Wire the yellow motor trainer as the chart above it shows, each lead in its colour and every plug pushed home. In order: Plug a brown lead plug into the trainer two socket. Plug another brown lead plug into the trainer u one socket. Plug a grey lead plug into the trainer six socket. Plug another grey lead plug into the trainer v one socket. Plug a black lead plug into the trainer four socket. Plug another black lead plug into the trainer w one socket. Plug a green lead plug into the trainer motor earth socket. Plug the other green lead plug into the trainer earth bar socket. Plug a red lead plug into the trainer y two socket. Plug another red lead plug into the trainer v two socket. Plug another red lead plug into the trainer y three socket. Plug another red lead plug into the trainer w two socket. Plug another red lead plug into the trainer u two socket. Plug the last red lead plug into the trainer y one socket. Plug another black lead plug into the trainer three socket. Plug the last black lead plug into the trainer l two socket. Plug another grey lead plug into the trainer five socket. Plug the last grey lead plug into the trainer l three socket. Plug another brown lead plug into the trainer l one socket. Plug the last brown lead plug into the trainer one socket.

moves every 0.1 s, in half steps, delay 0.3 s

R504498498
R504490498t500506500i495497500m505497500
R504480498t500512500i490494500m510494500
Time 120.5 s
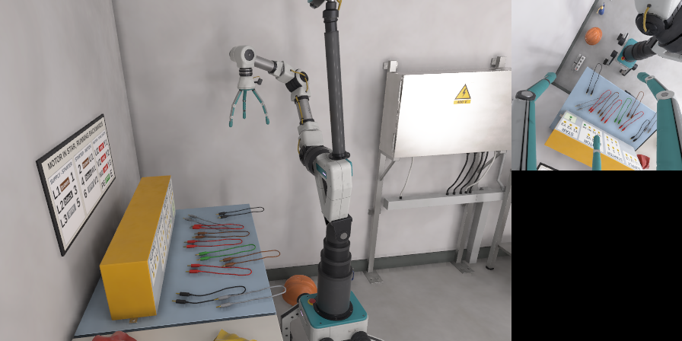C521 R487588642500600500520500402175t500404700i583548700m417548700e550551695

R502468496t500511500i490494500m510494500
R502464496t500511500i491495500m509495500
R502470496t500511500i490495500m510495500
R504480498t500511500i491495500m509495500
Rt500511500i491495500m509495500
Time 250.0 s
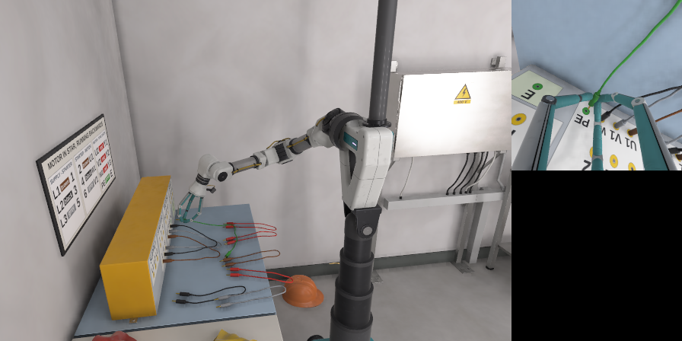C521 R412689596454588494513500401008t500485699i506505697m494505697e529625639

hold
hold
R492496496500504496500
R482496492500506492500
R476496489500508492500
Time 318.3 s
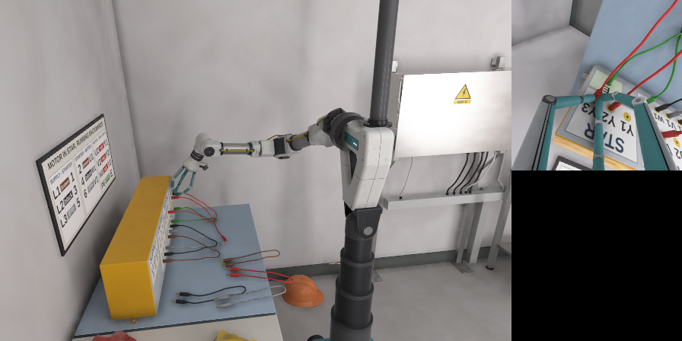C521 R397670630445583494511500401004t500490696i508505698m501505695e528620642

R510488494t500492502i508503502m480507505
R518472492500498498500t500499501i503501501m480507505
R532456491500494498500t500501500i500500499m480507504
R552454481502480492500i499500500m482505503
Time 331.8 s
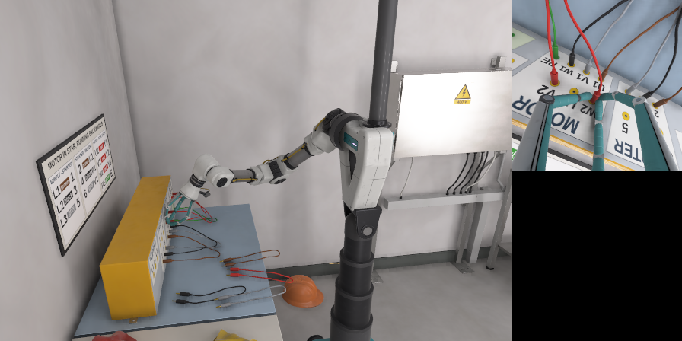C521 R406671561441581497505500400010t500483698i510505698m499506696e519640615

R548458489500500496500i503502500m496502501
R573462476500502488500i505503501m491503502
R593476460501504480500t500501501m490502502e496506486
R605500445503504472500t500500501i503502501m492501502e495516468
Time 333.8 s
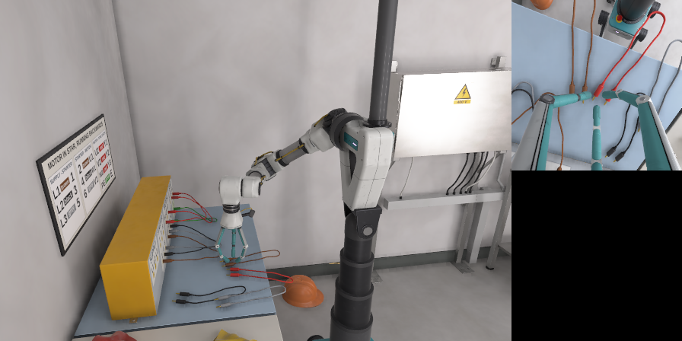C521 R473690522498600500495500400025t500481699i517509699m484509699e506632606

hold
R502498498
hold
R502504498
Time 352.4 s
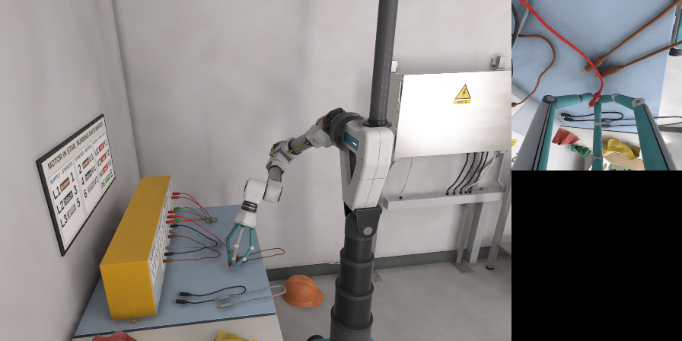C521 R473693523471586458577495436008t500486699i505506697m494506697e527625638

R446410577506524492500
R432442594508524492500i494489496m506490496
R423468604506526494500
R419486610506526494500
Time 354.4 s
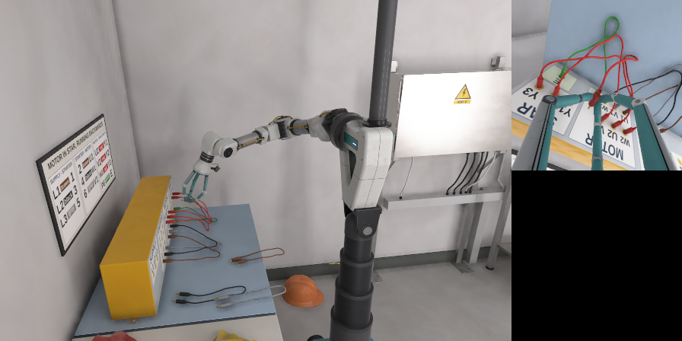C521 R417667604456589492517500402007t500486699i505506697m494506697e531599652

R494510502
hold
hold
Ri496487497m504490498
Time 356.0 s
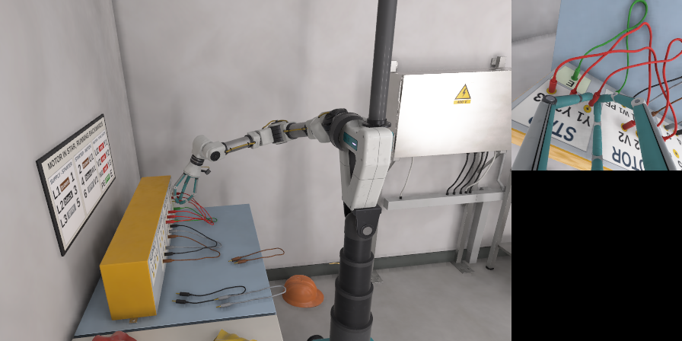C521 R406672610455589494513500401008t500485699i506505698m494505698e525603647

R498498496498500516500
R502494498497500526500e539496527
R504490498495500530500
R500490496497500520500
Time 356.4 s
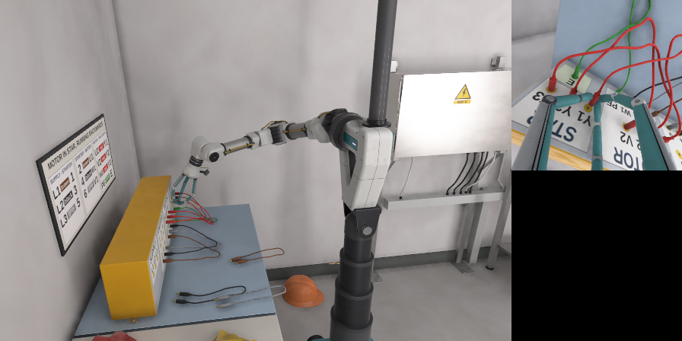C521 R404673609454588494513500401008t500485699i506505698m494505697e524603646

R496490494498498504500
hold
R496494494500500496500m501490498
R500494496
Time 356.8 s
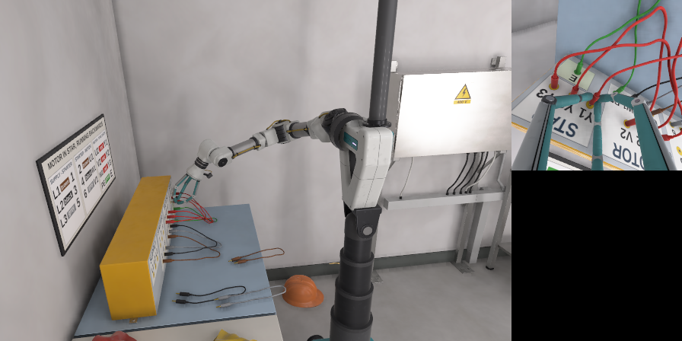C521 R404672609443582493513500401008t500485699i506505697m494505697e530603650

hold
hold
hold
hold
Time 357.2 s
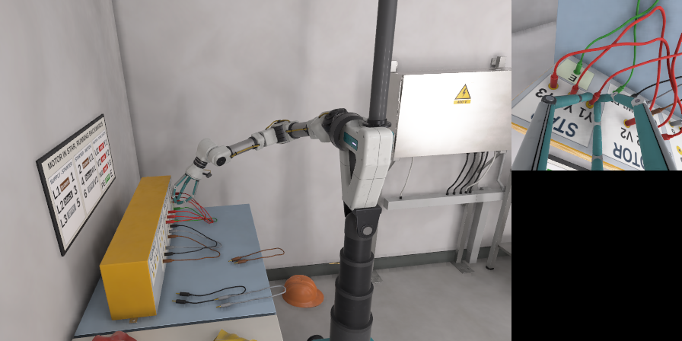C521 R404671609445583492513499401008t500485699i506505697m494505697e528603650

R498494496
Rt500527489i486482491m510484493
R492492494t500533485i478478486m518480488
R486494494t500533485i478477486m519479488
R482494494500502500500t500530487
R480494493i479476486
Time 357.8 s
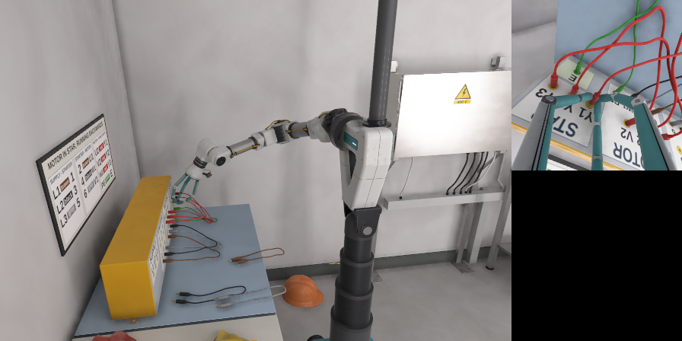C521 R404671609445583492513499401007t500485699i506505697m494505697e528603649

R482492494500502502500
R480494491500502502500m515478489
R478494491
R478494491500502502500i477477485m513478490
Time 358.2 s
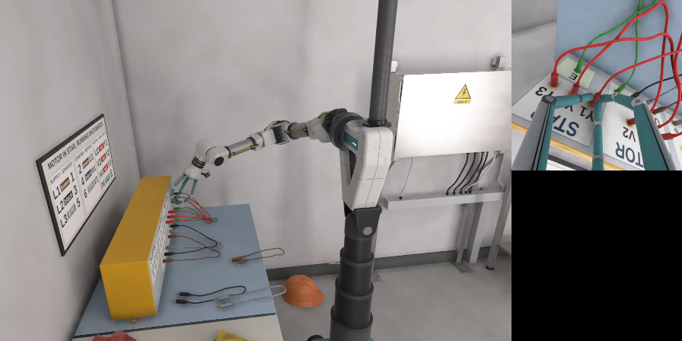C521 R402671609445583493512499401006t500486698i506505697m497506697e527604648

hold
Rt500528489i471483484m523483485
hold
R486494494
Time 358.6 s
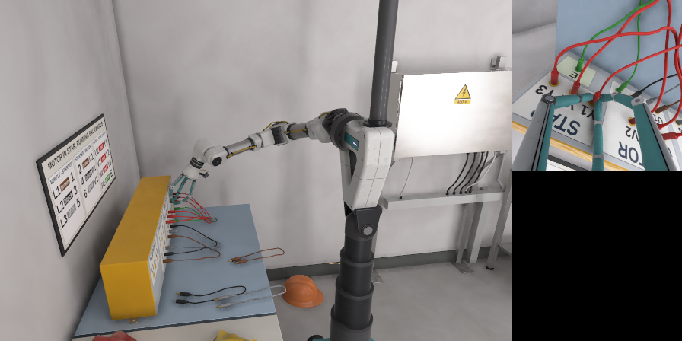C521 R400671609445583494510500401006t500486698i507505697m498505696e525604647

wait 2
R494494494
R498494494t500521493i478486489m516486490
R502494494t500507498i492495497m506495497
R504494494t500499500i501500500m500501500
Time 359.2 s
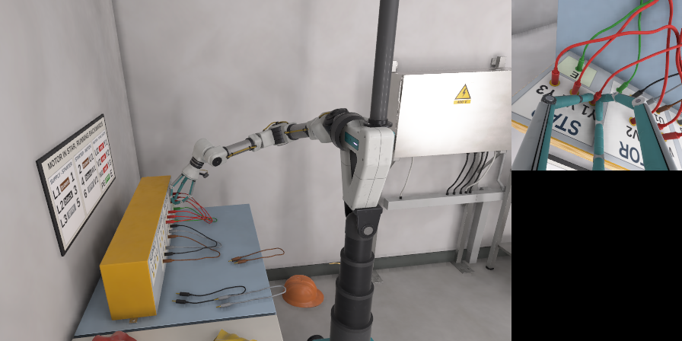C521 R400671609445583494510500400006t500487697i507506697m500506696e525605647

Rt500499500i501500500m499501500
R504494496t500499500i501501500m498501500
R510488496t500499500i501501500m497501500
R518478496t500499499m497502500
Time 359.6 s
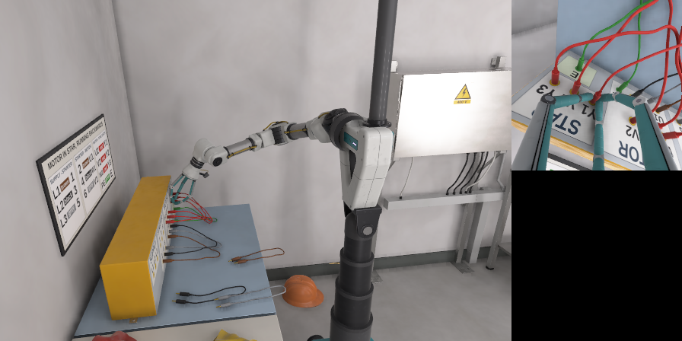C521 R400671609444583494510500401009t500485698i509507698m499507696e525604647

R530462491m497502500
R543450481500502496500t500499500i503501500m494502501
R549452447502504492500t500499502i505502501m491501503
R550464413502506486500m491501503
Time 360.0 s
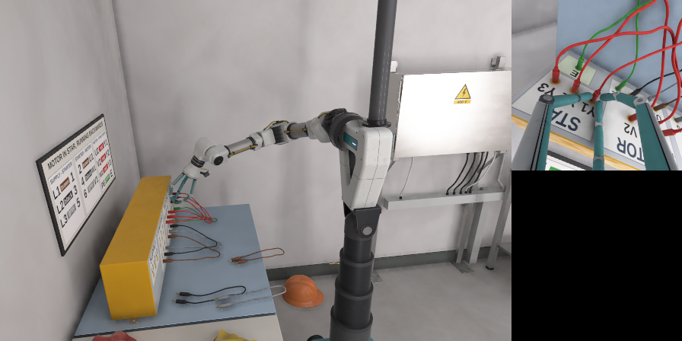C521 R401669608444583494510500401013t500483697i510508698m496508696e526604648

R545486381502506484500t500499501i503501501m494500502
R538502365500506482500m496500501
R534514359501508480500i502500500
R532518357501508480500i501500500e428528428
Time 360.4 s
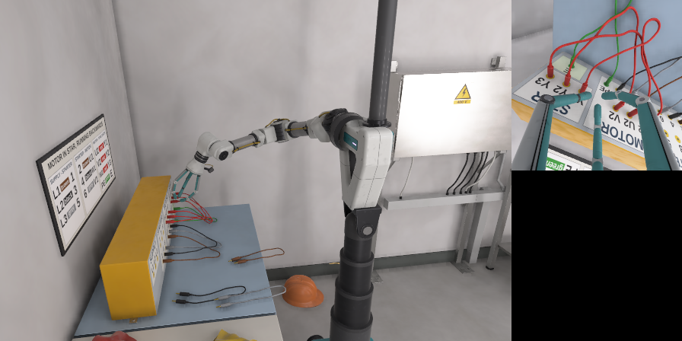C521 R409663600448585496508500400022t500482699i515510699m486510699e527602649

R530520357503508480500
R532522357503508480500
R530520357501508480500
R530522357500508482500
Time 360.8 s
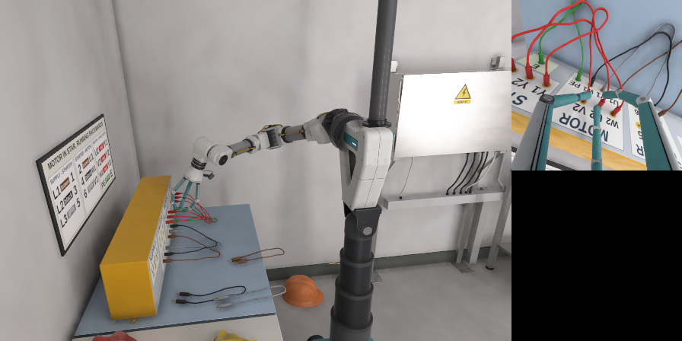C521 R415666577457590498504499400025t500481699i516510699m484509700e517606639

R530520357500508482500
R530522357500508482500
R530522357499508480500
R530522357499508480500e453512385
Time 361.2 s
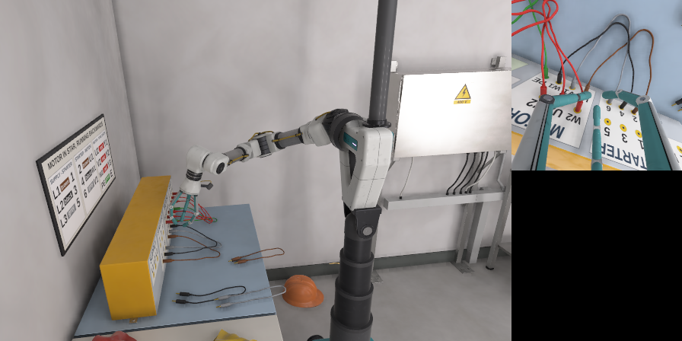C521 R420670554468595500499500400025t500481699i516510699m484509700e504611624

R530522357498508482500
R530522359498508482500
R532522357498508482500
R530522359498508482500
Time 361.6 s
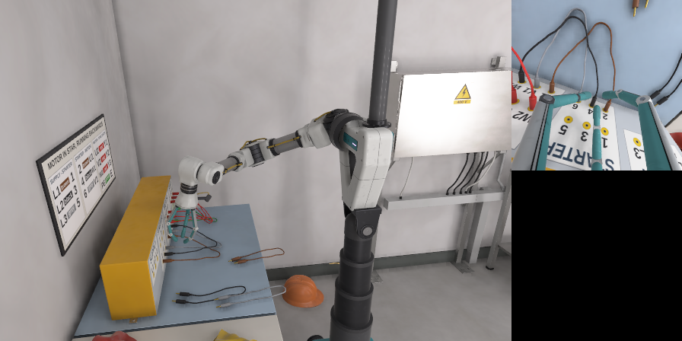C521 R424674531479598501494499400025t500481699i516510699m484509700e495615605

R530528361498506482500
R527538367498506482500
R523550391498506484500
R518562416498506486500
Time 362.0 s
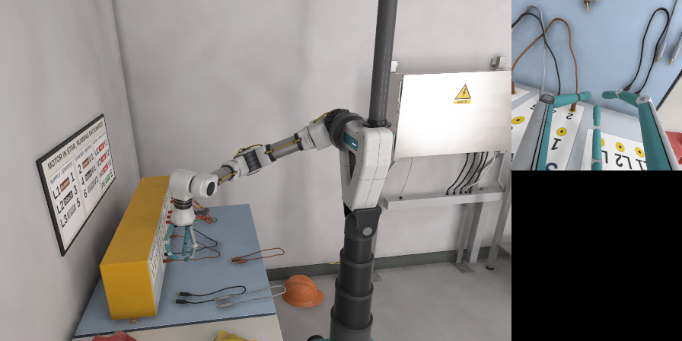C521 R430679507489599501490500401025t500481699i516510699m484509700e490616584

R511562450
R507554476498502496500
R504534492
hold
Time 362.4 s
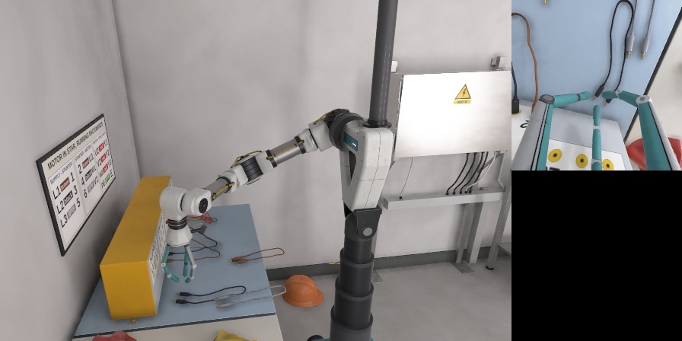C521 R433687490499600500486500401025t500481699i516510699m484509700e489617565

hold
hold
hold
R502508498500502500500
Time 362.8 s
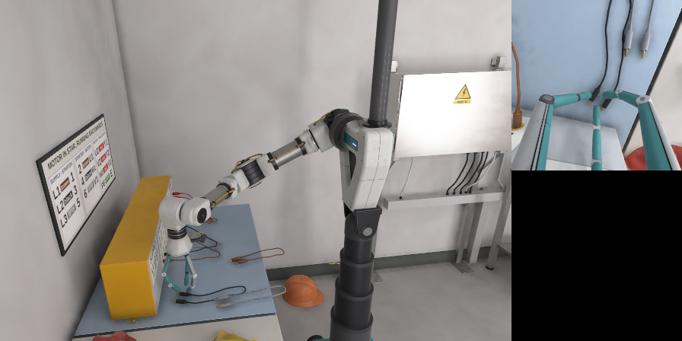C521 R434693488500600500486500401025t500481699i516510699m484509700e491620561

R500520498
R500532498
R500536498
R502530498
R502522498
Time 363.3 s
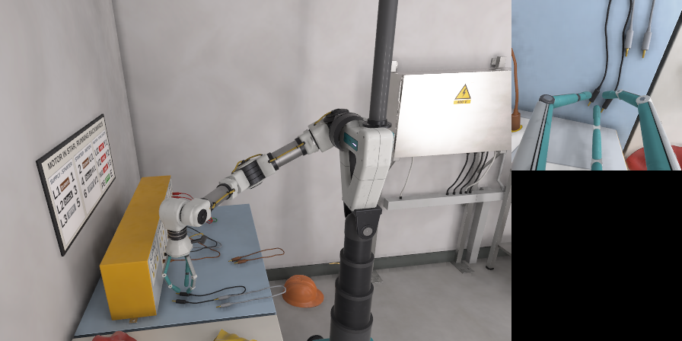C521 R434695488500600500485500401025t500481699i516510699m484509700e491621560

R502512498
hold
hold
Rt500502500i498499500m502499500
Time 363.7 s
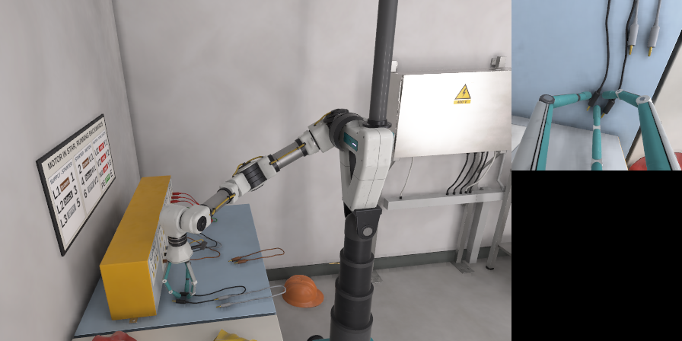C521 R433700488500600500485500401025t500481699i516510699m484509700e492622559

Rt500504500i496498500m504498500
Rt500504500
Rt500504500i496498500m504498500
Rt500499500i496497500m504497500
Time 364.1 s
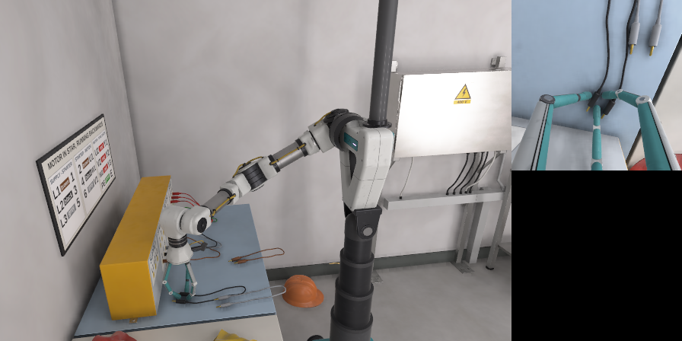C521 R433701488500600499485499401022t500482699i515509699m485509699e492623559

Rt500499500i501500500m504497500
Rm505497500
Ri499499500m501499500
R504502500t500505498i493496498m505497498
Rt500510497i488493496m510494496
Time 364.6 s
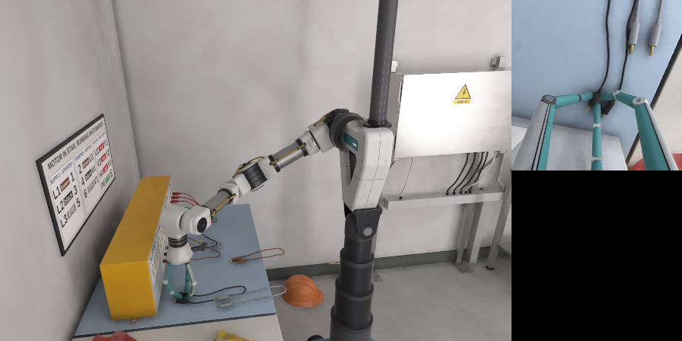C521 R433701488500600499485499401016t500483700i512507700m489507700e492623559

Ri491494496
Rt500508498i495494498m506493497
R504500498502500502500i494494498m506494497
R506500498504500516500e501506520
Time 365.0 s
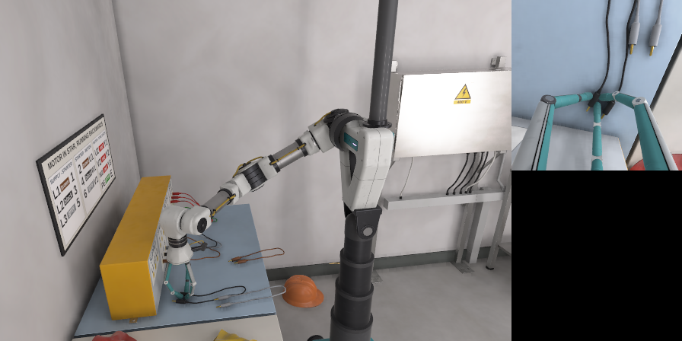C521 R433701488500600500485500401011t500484699i508506698m492506699e493623559

R512502498505500532500
R514502498505500544500
R516504498507500548500
R516506496507500550500
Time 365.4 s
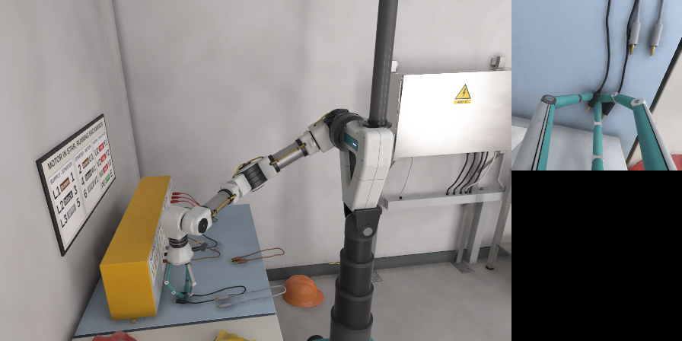C521 R433701488498600501485500401009t500485699i506506698m494506698e493623559

R516506496507500550500
R516506496507500552500
R514508496505500548500
R512506496503500536500i497494498
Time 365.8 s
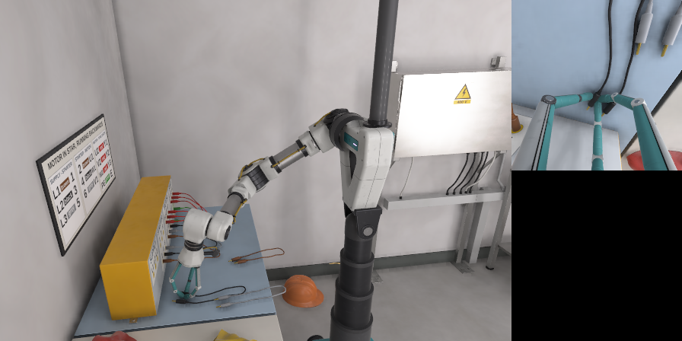C521 R434701488473596504485500401008t500485699i505506698m494506698e495627567

hold
hold
hold
hold
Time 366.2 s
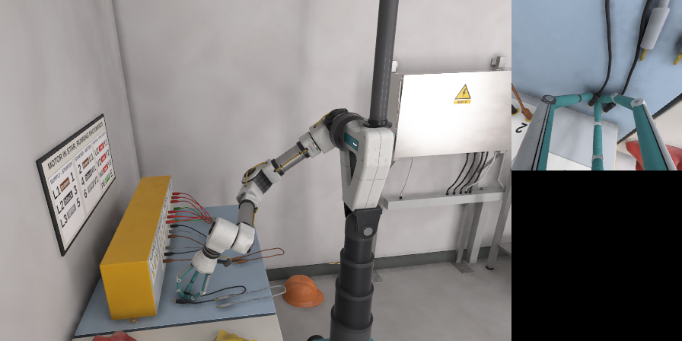C521 R434701488448585508485500401008t500484699i505506698m494506698e498633569

hold
R512498496t500512496i494491496m510491495
R524490497t500514496i492490496m512490494
R536472495500498500500t500514495
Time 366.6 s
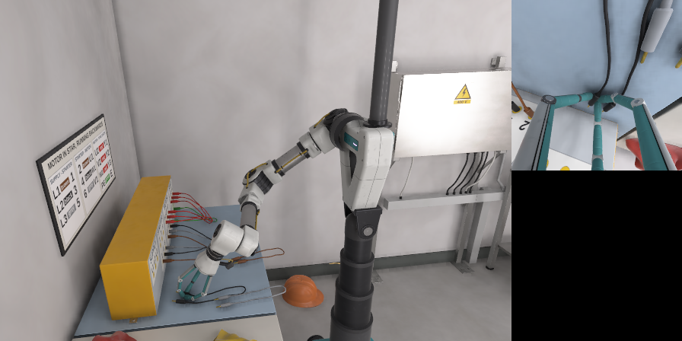C521 R434701488445583508485499401008t500484699i505506697m494506698e498633569

R540450497500496500500e492488514
R536420497500492498500i491490495e481474520
R526396501500490496500e475460523
R512380508500488496500e471452529
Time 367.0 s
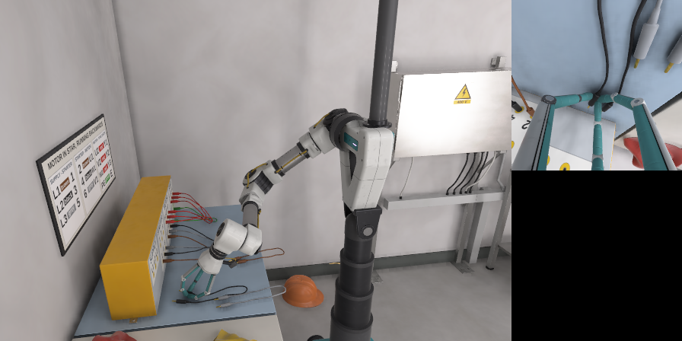C521 R438699487445583507486499401007t500485699i505505698m496505698e499634570

R499374520500486494500
R487384544500486494500
R472400569502486494500
R464430595502486494500
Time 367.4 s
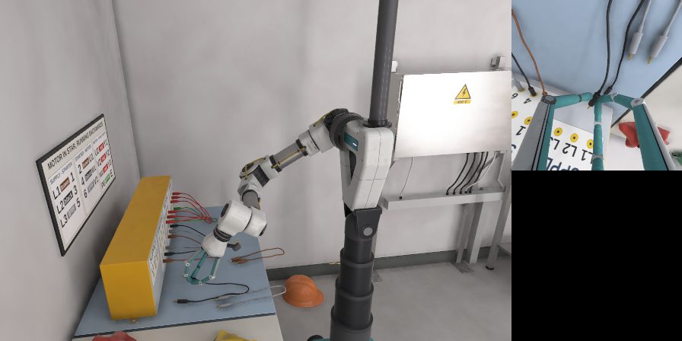C521 R441682488447584504491499400007t500485699i505505698m496505698e495628574

R455456609500486496500
R451478619500484496500
R449488621500484496500
R449496619500486494500
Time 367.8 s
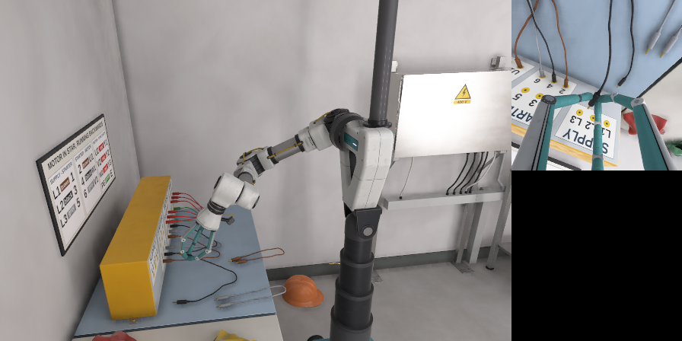C521 R437668499449586500500500400007t500485699i505505698m496505698e492620585

R449502613502488494500e527468599
R453510597502490496500
R458516577502492498500i492489495m510489494
R469524549
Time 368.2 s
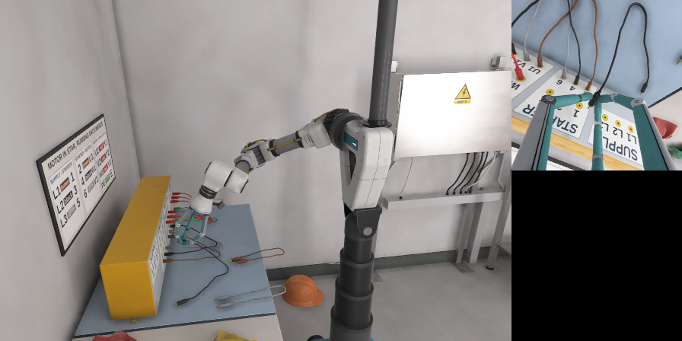C521 R428666519452588495508499400007t500485699i505505698m496505698e496616604

R477524525
R488518510m509490495
hold
hold
